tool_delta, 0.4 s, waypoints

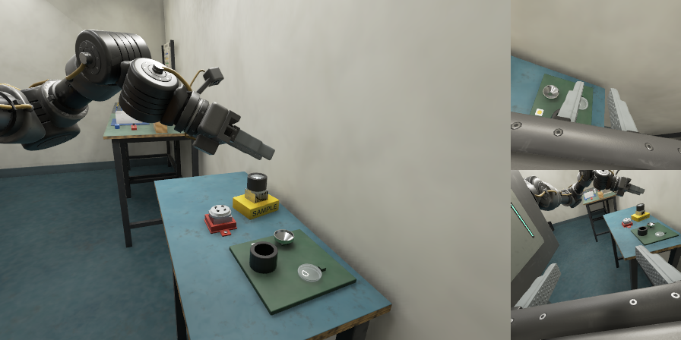R -33 85 -104, -35 22 91, 94 2 35, 110. L 18 133 464, 86 47 17, 34 -30 -89, 36. Camera 391, 2 34 94, 100 -5 0

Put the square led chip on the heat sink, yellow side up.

R500500500 L446453552547497469500
